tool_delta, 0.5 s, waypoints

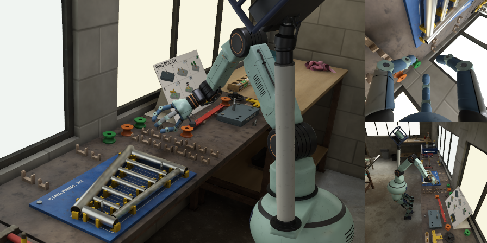R -43 754 1787, -79 57 -21, -55 -82 -14, 50, tips 0 -33 147, 28 16 147, -29 16 147. Base. Camera 1707, 3 38 92, 100 -7 0

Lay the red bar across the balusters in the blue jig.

R499500501500500500501t500500500i500500500m500500500 B550425501
